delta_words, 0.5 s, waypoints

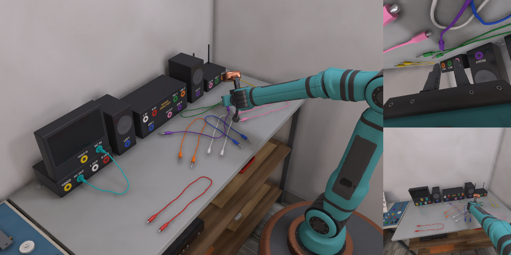R 158 888 1384, -18 56 81, -98 0 -21, 29. Camera 955, -1 60 80, 100 2 0

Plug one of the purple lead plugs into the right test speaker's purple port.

R right 1 down 50 away 14 tipnear 5 cw 11 tipright 1
